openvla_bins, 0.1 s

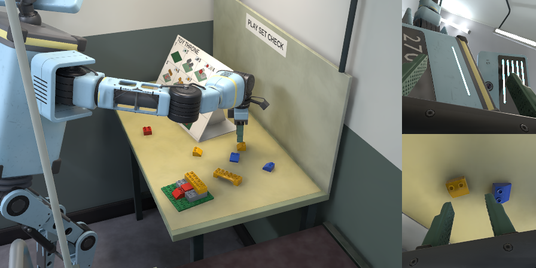R 140 4 1692, 1 86 50, -2 50 -86, 44. L -526 -234 1743, 58 -16 -80, 12 -95 28, 110. Base. Camera 987, 0 -84 -54

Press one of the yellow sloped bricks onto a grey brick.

130 129 132 130 126 128 102 128 128 128 128 128 128 255 128 128 128
